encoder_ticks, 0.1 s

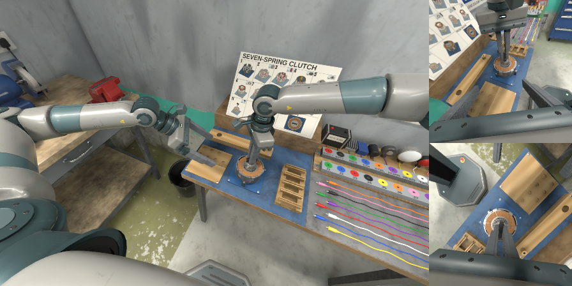R joints 98 11 -108 100 -84 72 -32, 548 32 116, 0 0 -100, 88 48 0, 11. L joints 61 69 -71 132 -99 45 -6, 507 188 153, 30 -64 -71, -90 -43 0, 123. Torso joints 716. Base. Camera 129 30 633, 63 24 -74, 35 -94 0
3169,2171,814,3182,1090,2865,1686,11,2740,2835,1240,3544,921,2566,1984,123,716,0,0,2048

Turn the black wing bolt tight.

3174,2168,805,3180,1093,2862,1868,0,2740,2835,1240,3544,920,2566,1984,123,716,0,0,2048
